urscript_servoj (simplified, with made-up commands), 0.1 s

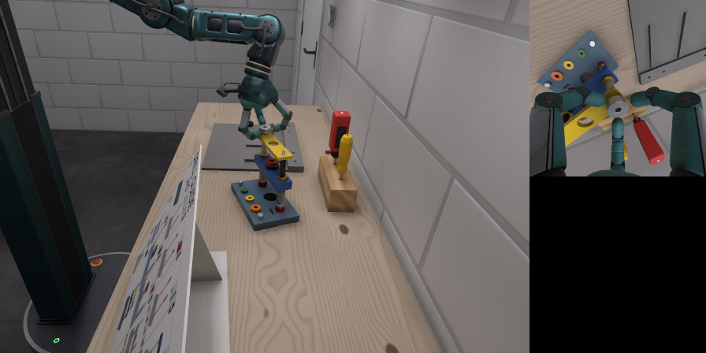R joints 16 60 29 -19 -101 -59, 633 -157 185, 22 20 -95, 71 63 30, 40, tips 0 -29 137, 24 14 137, -25 14 136. Torso joints 831. Base. Camera 580 -1008 547, 6 86 -51, 100 -4 4
servoj([0.2805, 1.0475, 0.5087, -0.3312, -1.7666, -1.0368])
rq_move(185)
set_thumb([0.000, -0.029, 0.137])
set_index([0.024, 0.014, 0.137])
set_middle([-0.025, 0.014, 0.136])
set_torso([0.831])
set_base([0.000, 0.000, 0.0000])

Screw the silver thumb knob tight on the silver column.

servoj([0.2765, 1.0228, 0.5619, -0.3964, -1.6032, -1.5156])
rq_move(186)
set_index([0.025, 0.015, 0.137])
set_middle([-0.024, 0.014, 0.136])
